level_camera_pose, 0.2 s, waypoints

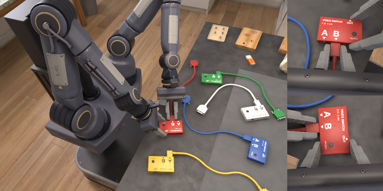R 16 749 424, 50 87 0, 0 0 -100, 55. L 58 750 471, 1 72 -70, -100 0 -1, 19. Camera 767, -6 79 61, 100 8 0
R504687356550587500500500400055 L514687368501572430400500499019

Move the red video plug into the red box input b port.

R504687356550587499499500400066 L514687368500572431400500499029
